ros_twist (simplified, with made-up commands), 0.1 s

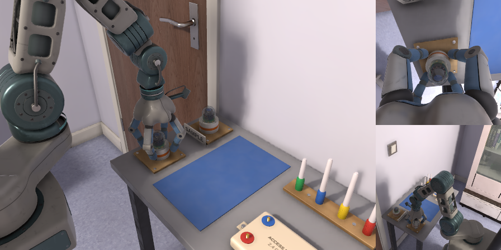R 465 57 39, 0 0 -100, -83 -56 0, 68, tips 0 -44 157, 43 0 157, 0 43 158, -44 0 157. Camera 75 -551 591, 52 64 -56, 75 -66 -4

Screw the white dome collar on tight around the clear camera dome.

twist: {linear: {x: 0.001, y: 0.001, z: 0.039}, angular: {x: 0.00, y: 0.00, z: 0.00}}
gripper: {position: 0.086}
thumb: {thumb_x: 0.000, thumb_y: 0.000, thumb_z: 0.000}
index: {index_x: 0.000, index_y: 0.000, index_z: 0.000}
middle: {middle_x: 0.000, middle_y: 0.000, middle_z: 0.000}
ring: {ring_x: 0.000, ring_y: 0.000, ring_z: 0.000}
